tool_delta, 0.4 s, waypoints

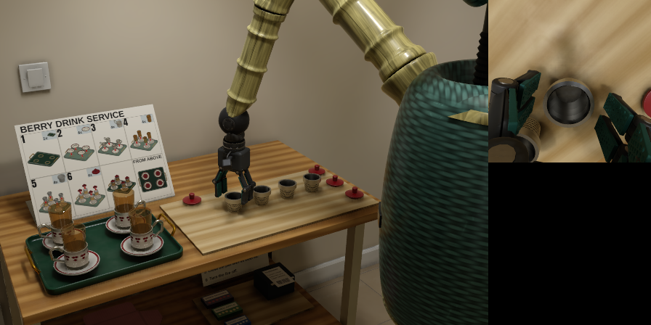R -29 745 1503, -1 100 1, -85 -1 52, 78. Base. Camera 809, 0 39 92, 100 0 0

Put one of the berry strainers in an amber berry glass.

R499499500500500500474 B500500500
